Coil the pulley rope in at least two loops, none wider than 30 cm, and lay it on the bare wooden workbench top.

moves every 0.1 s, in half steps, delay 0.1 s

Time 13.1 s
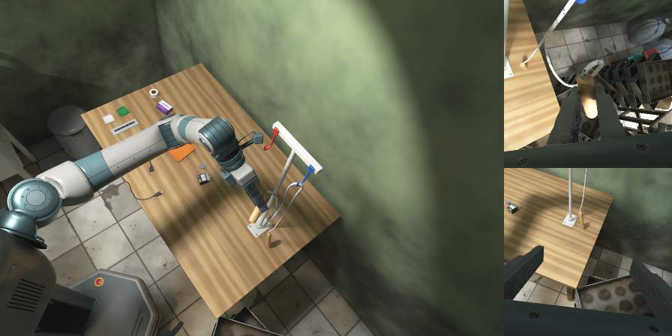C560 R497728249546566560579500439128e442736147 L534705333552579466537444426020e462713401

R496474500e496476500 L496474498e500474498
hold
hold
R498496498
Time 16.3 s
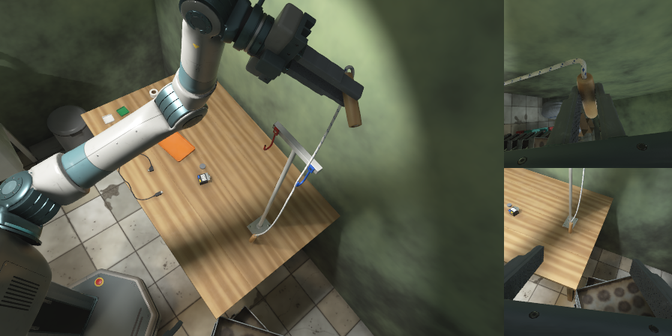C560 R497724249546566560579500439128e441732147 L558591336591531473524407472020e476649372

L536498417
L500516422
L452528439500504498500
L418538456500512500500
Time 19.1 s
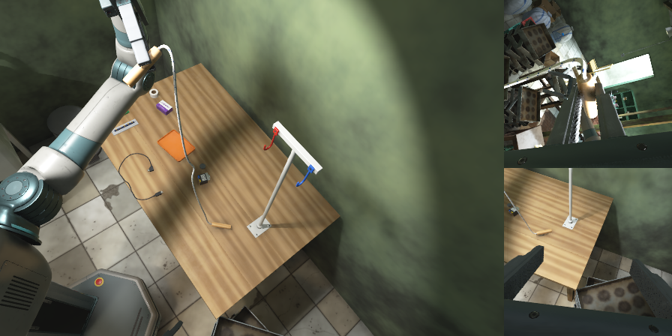C560 R497724249546566560579500439128e441733147 L460613367536529411490407465020e432677422

L452510501499508510500
L507520444500498518500
L558526397500488522500
L582528375500484524500
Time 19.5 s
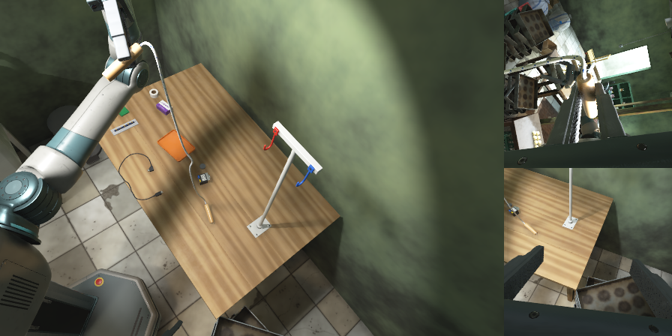C560 R497724249546566560579500439128e441733147 L455615365532531410495406466020e430678423

L593528372498480524500
L594530374496480524500
L598530379496478524500
L600530379494478524500e566498462
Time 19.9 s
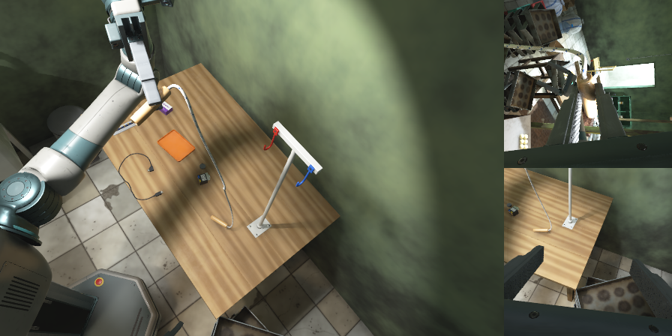C560 R497724249546566560579500439128e441733147 L474622341537536414515407467020e440679419

L604530377496478524500e573488453
L609530374494476524500
L614534378494476525500
L613534388494474525500
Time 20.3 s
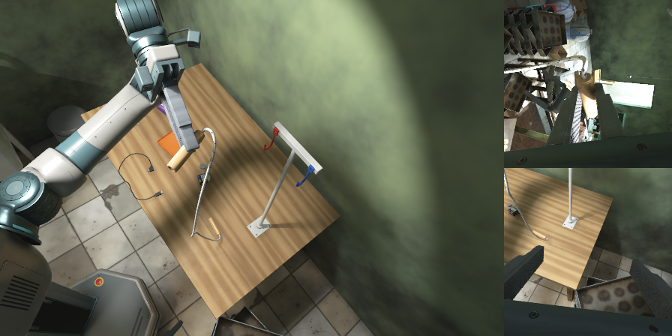C560 R497724249546566560579500439128e441733147 L493627321542540419533409473020e453677410

L580524423
L540510460497488508500
L509500489
hold
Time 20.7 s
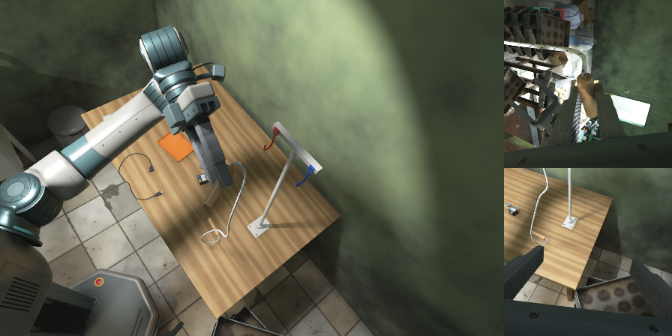C560 R497724249546566560579500439128e442733147 L504631312546542422542412478020e459676404

hold
hold
hold
hold
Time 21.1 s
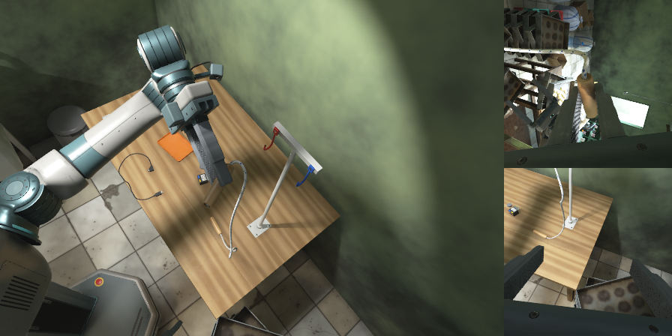C560 R497724249546566560579500439128e442733147 L503631312546541422542412478020e459676404

L498498496
hold
hold
hold
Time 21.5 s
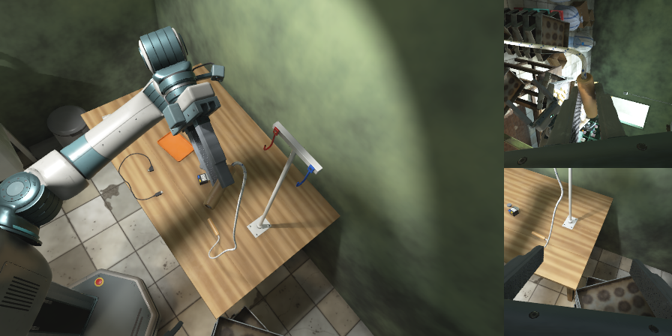C560 R497724249546566560579500439128e442733147 L504631312546541422542412478020e460676404

L496498496
hold
hold
hold
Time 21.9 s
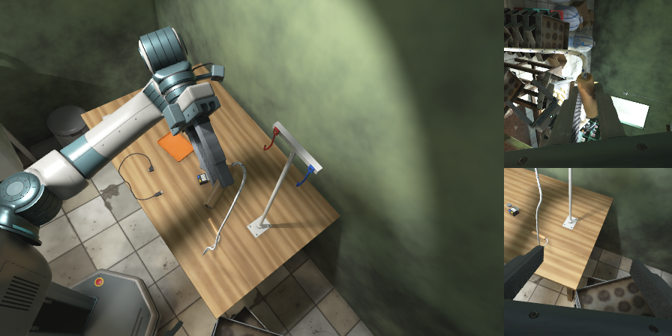C560 R497724249546566560579500439128e442733147 L504631312546541422542412478020e460676404

hold
hold
hold
hold
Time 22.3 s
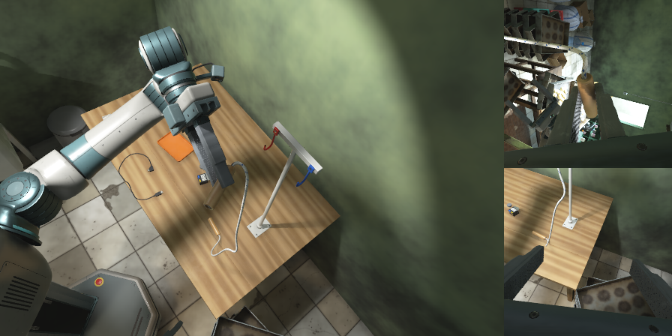C560 R497724249546566560579500439128e442733147 L504631312546541422542412478020e460676404

hold
hold
hold
hold
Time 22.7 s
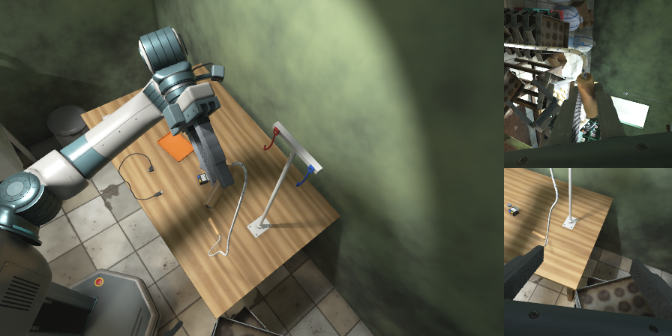C560 R497724249546566560579500439128e442733147 L504631312546541422542412478020e460676404

hold
hold
hold
hold
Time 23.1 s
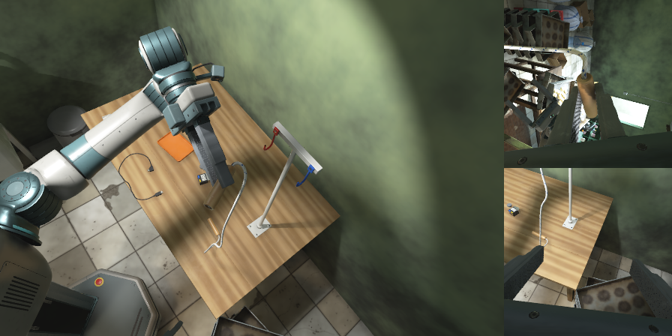C560 R497724249546566560579500439128e442733147 L504631312546541422542412478020e460676404

hold
hold
hold
hold
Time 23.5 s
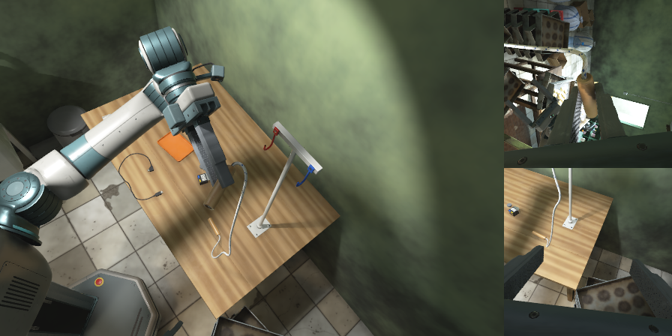C560 R497724249546566560579500439128e442733147 L504631312546541422542412478020e460676404

hold
hold
hold
hold
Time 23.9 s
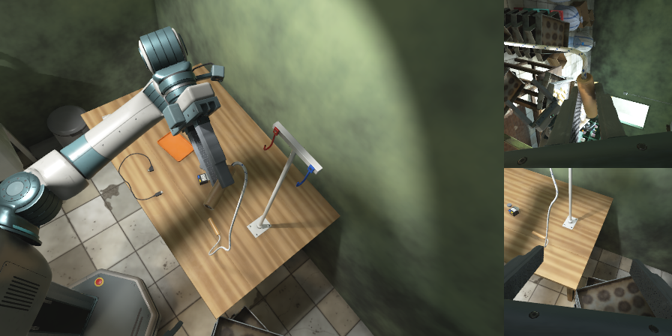C560 R497724249546566560579500439128e442733147 L504631312546541422542412478020e460676404

hold
hold
hold
hold
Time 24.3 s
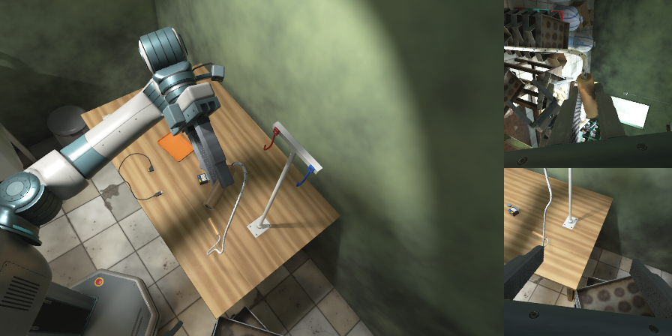C560 R497724249546566560579500439128e442733147 L504631312546541422542412478020e460676404

hold
hold
hold
hold
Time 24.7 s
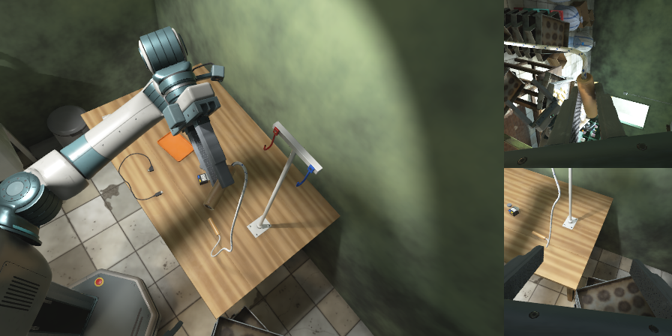C560 R497724249546566560579500439128e442733147 L504631312546541422542412478020e460676404

hold
hold
hold
hold
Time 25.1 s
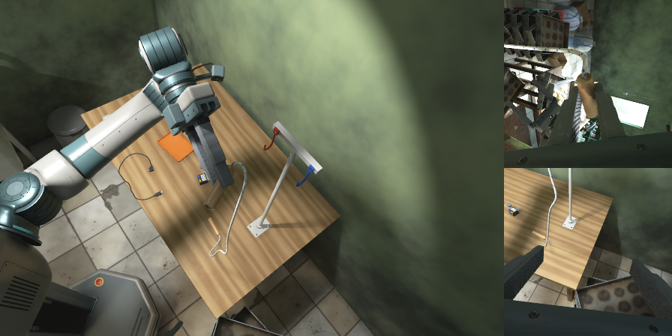C560 R497724249546566560579500439128e442733147 L504631312546541422542412478020e460676404

hold
hold
hold
hold
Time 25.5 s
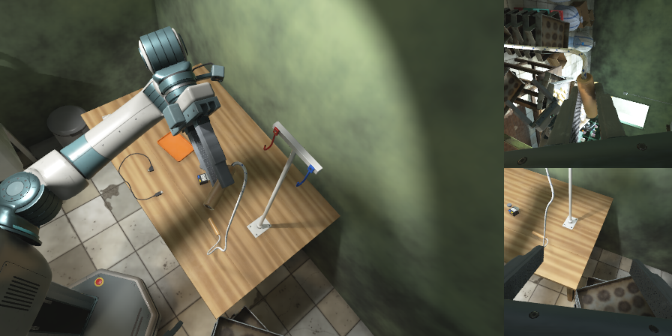C560 R497724249546566560579500439128e442733147 L504631312546541422542412478020e460676404

hold
hold
hold
hold
L472482517500502496500
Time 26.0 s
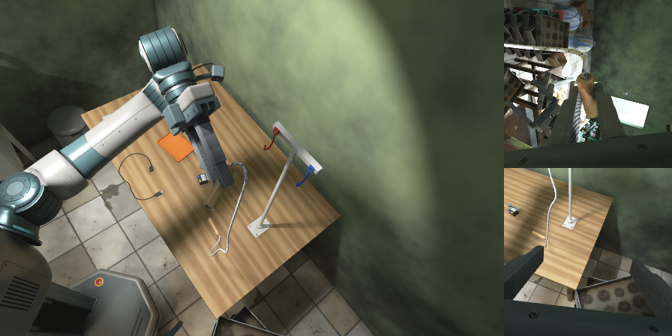C560 R497724249546566560579500439128e442733147 L504631312546541422542412478020e460676404

L448468539501506492500
L428454557501508490500
L424452563501508488500
L424452561499508490500
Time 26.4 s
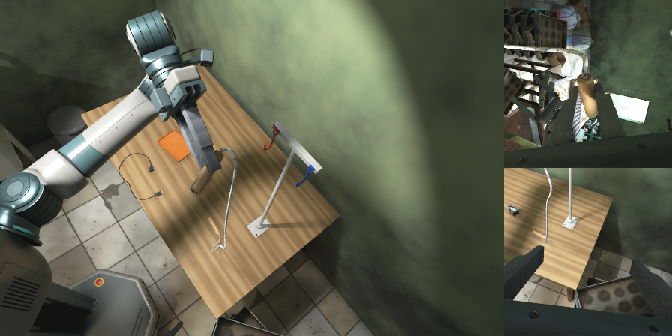C560 R497724249546566560579500439128e442733147 L494625320545539420537410477020e455675408

L426454559499506488500
L428454557499506490500
L428454557501508488500
L426456559501508488500
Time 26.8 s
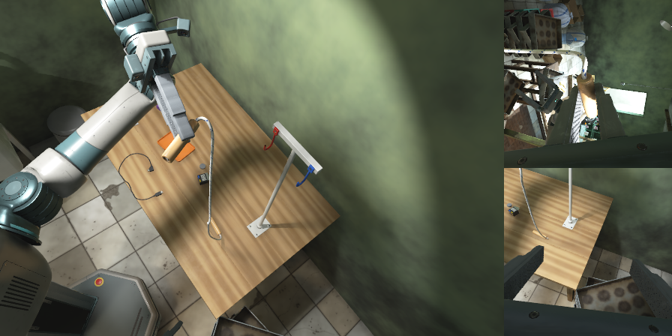C560 R497724249546566560579500439128e441733147 L483618330545536418530408476020e449673412

L426456563501508488500
L427462567501506488500
L427468569501506488500e464496523
L429480571501506488500e457500526
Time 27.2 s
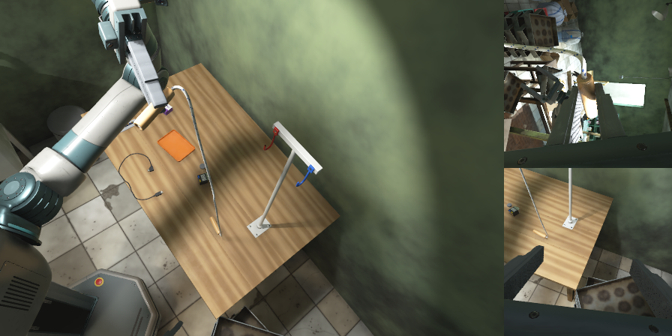C560 R497724249546566560579500439128e441733147 L471611342544533416522406474020e444671415

L430486576503506486500e455508528
L432490578503506486500
L434492580503506486500
L434494580503506486500
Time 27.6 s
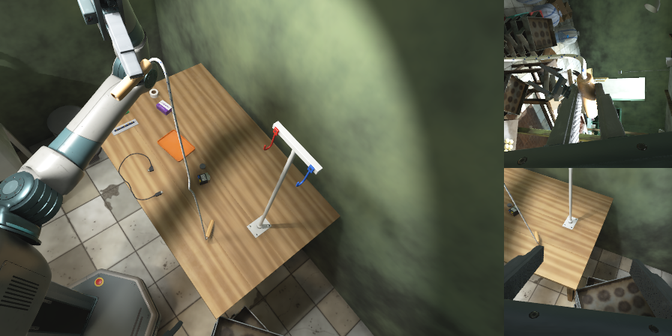C560 R497724249546566560579500439128e441732147 L459609355544531415513405472020e436672420

L434498580503506486500
L436508578505504486500
L445520573508504485500
L467544547509500487500e399546543
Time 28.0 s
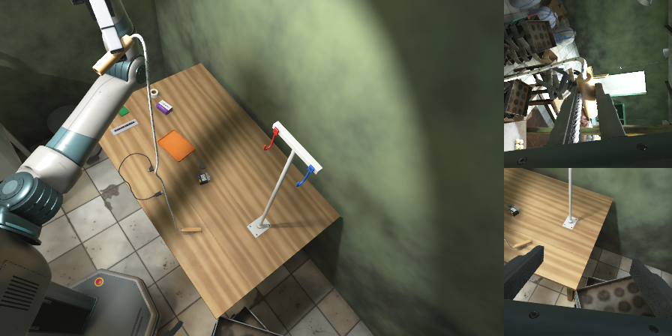C560 R497724249546566560579500439128e441733147 L449611369544529415504405470020e428675424

L494566520513498491500e348556552
L515582493515494493500e312554550
L526588480513494495500e328538534
L522570478510496497500e374528518
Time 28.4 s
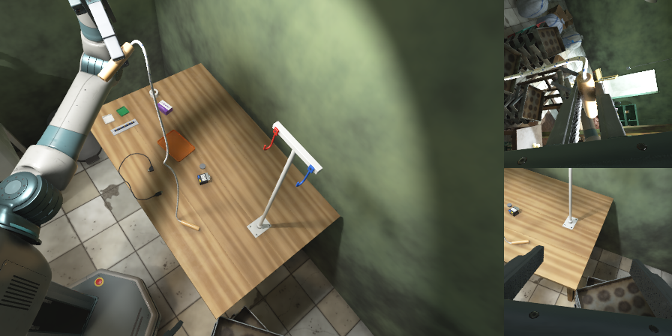C560 R497724249546566560579500439128e441733147 L450623371547533418500407463020e401683431

L515542485e439512506
Le478504502
hold
hold
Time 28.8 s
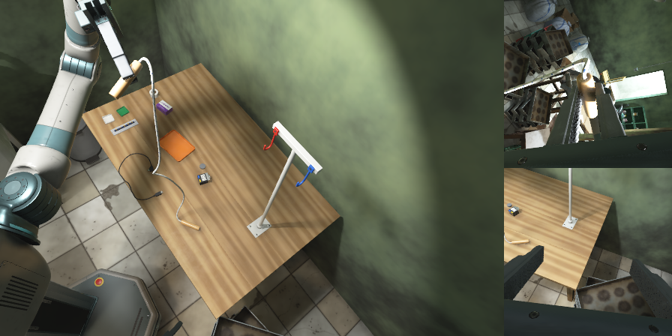C560 R497724249546566560579500439128e441733147 L453629370547535419501408461020e393685432

hold
hold
hold
hold
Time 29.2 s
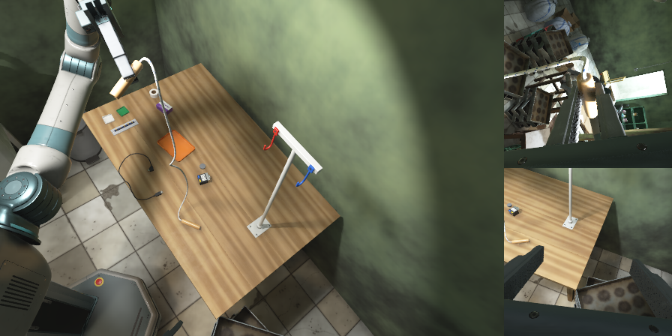C560 R497724249546566560579500439128e441733147 L452629370547535419500408461020e393685432

hold
hold
hold
hold
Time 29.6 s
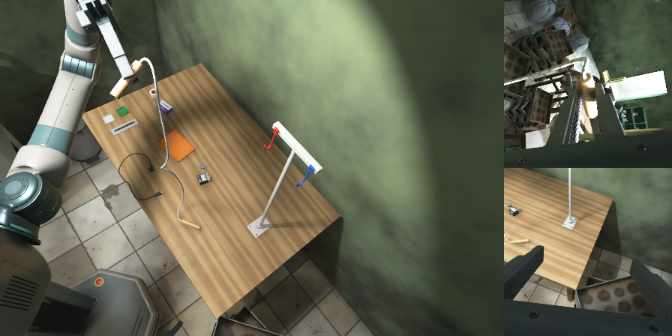C560 R497724249546566560579500439128e441733147 L453629370547535419501408461020e393685432

hold
hold
hold
hold
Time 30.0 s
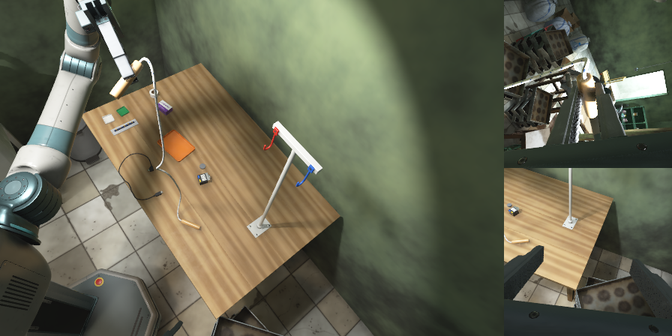C560 R497724249546566560579500439128e441733147 L453629370547535419501408461020e393685432

hold
hold
hold
hold
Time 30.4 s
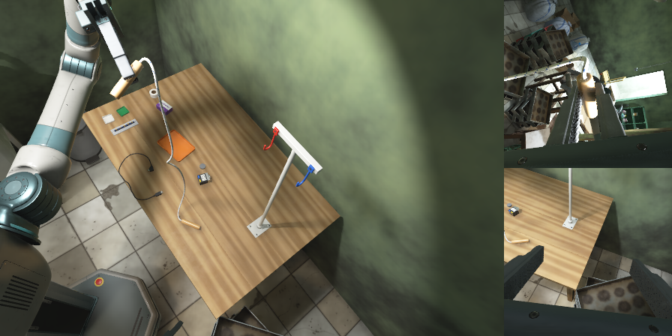C560 R497724249546566560579500439128e441733147 L453629370547535419501408461020e393685432

hold
hold
hold
hold
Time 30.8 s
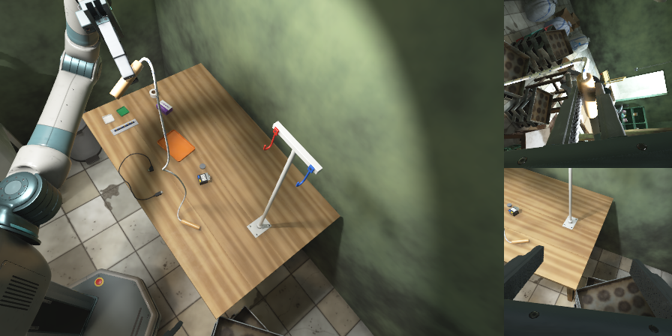C560 R497724249546566560579500439128e441733147 L453629370547535419501408461020e393685432

hold
hold
hold
hold
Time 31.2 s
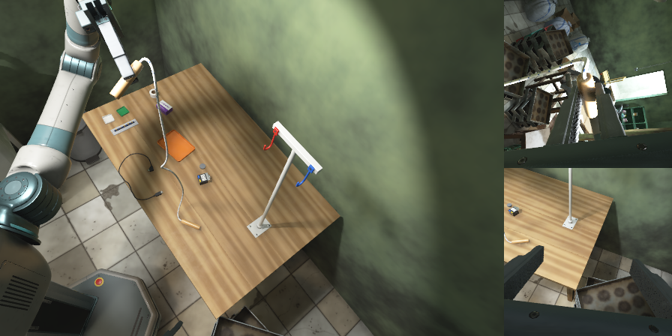C560 R497724249546566560579500439128e441733147 L453629370547535419501408461020e393685432

hold
hold
hold
hold
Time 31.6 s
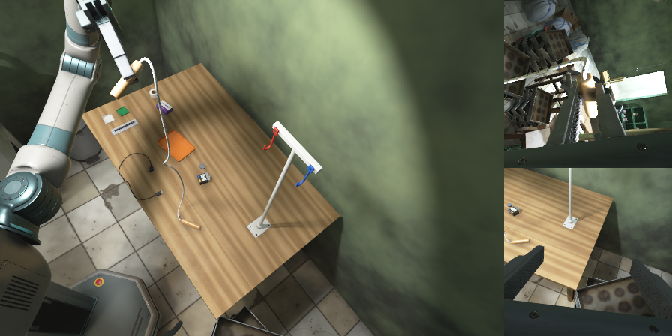C560 R497724249546566560579500439128e441733147 L453629370547535419501408461020e393685432

hold
hold
hold
hold
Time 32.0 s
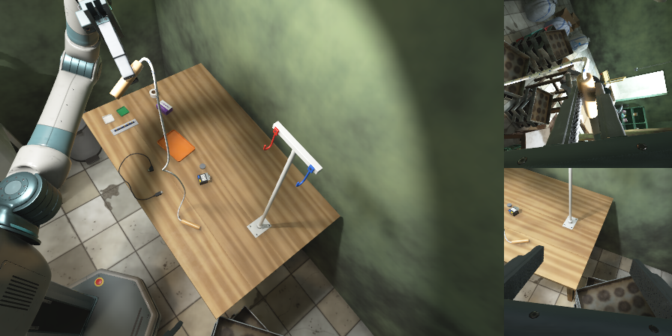C560 R497724249546566560579500439128e441733147 L453629370547535419501408461020e393685432

hold
hold
hold
hold
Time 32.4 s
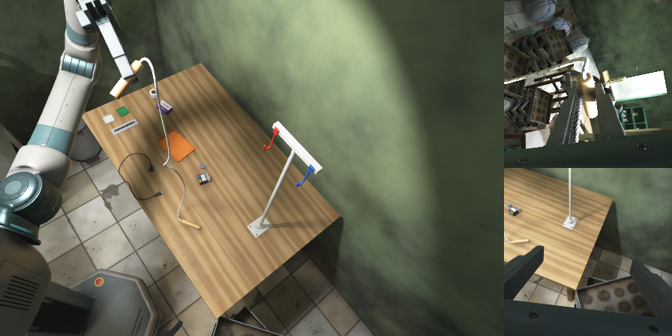C560 R497724249546566560579500439128e441733147 L453629370547535419501408461020e393685432

hold
hold
hold
hold
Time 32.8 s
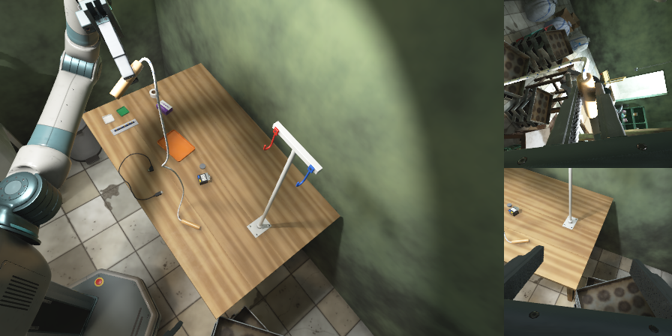C560 R497724249546566560579500439128e441733147 L453629370547535419501408461020e393685432

hold
hold
L525480514498498498500
L553460533496498498500
L580446546496498498500
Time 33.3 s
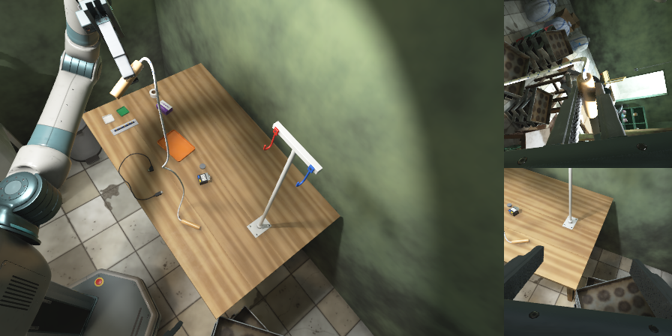C560 R497724249546566560579500439128e441733147 L453628370548535419500408461020e394685432

L592442545494498497500
L597444535494496497500
L596444521494496497500
L595446497494496497500
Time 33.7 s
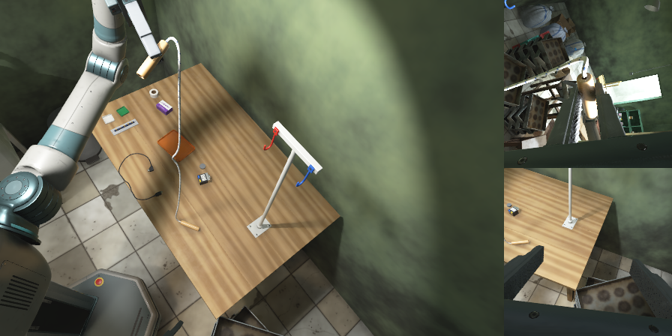C560 R497724249546566560579500439128e441733147 L471618379549531418500407464020e423679426

L593452473496496498500e593466457
L590462446496494498500e570476465
L583472428e559484468
L577482415e551494471
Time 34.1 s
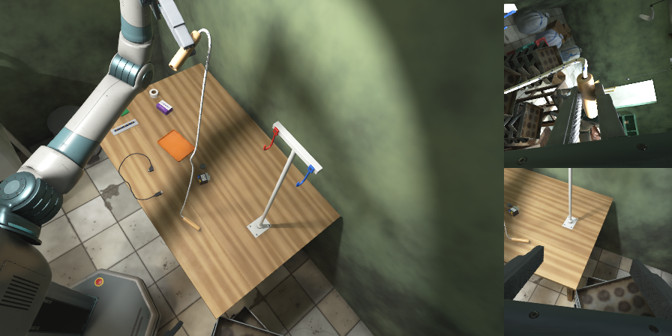C560 R497724249546566560579500439128e441732147 L487611375551529419500406466020e437674419

L573488411
L569490406500498498500
L567490406500496500500
L569488406
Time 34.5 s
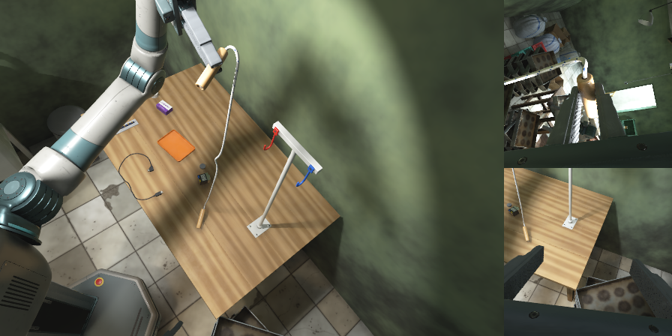C560 R497724249546566560579500439128e441733147 L500610360552529419500406466020e446672414

L569488408
L573488411498498498500
L573490411
L567496408
